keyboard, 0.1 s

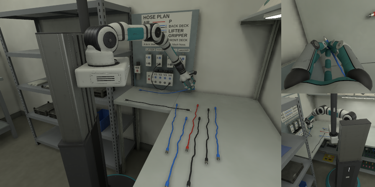R 417 443 1215, 52 85 -7, -84 53 11, 11, tips 0 -13 147, 12 -4 147, 9 11 147, -8 11 147, -12 -4 147. Base. Camera 530, -1 37 93, 100 2 0

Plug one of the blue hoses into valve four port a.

> a2 r4 s2 q1 x11
